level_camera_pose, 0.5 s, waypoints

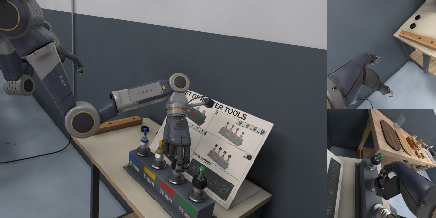R 90 397 643, 1 100 -1, 8 -1 -100, 37, tips 15 20 124, 24 71 125, 6 72 126, -9 41 58, -21 41 53. L -455 310 1252, 0 100 0, -89 0 -45, 96, tips 15 12 123, 21 -106 124, 4 -106 125, -13 -107 122, -28 -104 102. Base. Camera 529, 4 34 94, 99 -11 0
R523599411501600499508499400037t500500500i500500500m500500500r500500500l500500500 L386577563500600500411500455096t500500500i500500500m500500500r500500500l500500500 B500500500

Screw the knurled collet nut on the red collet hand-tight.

R522599411500600500556500417048t500495500i500507500m500507499r500500504l500500502 L386578563500600500411500455096
